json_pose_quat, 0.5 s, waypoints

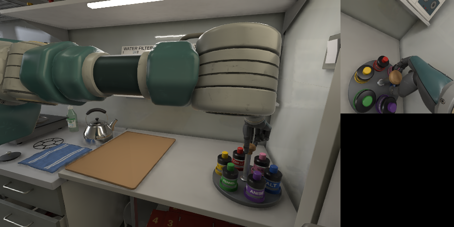R 452 -613 1021, -1 0 -100, 92 -40 -1, 52, tips 15 13 124, 24 80 125, 6 81 126, -10 40 66, -21 39 60. Base. Camera -174 -502 1303, 92 29 -27, 31 -95 0
{"arm": {"position": [0.452, -0.613, 1.021], "rotation": [0.005, -0.837, -0.547, 0.005], "gripper": 0.052, "thumb": [0.015, 0.013, 0.124], "index": [0.024, 0.080, 0.125], "middle": [0.006, 0.081, 0.126], "ring": [-0.010, 0.040, 0.066], "little": [-0.021, 0.039, 0.060]}, "base": [0.000, 0.000, 0.000]}

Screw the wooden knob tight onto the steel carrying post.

{"arm": {"position": [0.452, -0.614, 1.022], "rotation": [0.004, -0.586, -0.811, 0.003], "little": [-0.021, 0.039, 0.059]}}
